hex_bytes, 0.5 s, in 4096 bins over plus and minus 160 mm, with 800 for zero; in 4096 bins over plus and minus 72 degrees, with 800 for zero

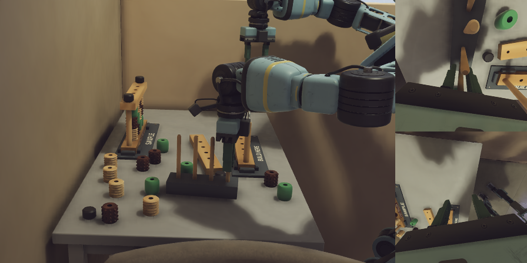R 207 282 1633, -1 100 0, 95 1 30, 50. L 85 427 1059, 0 100 -1, 22 1 98, 24. Base. Camera 504, 1 31 95, 100 -3 0

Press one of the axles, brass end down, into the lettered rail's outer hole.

8008008008008008008AB7FB802815800800800FFF800800800
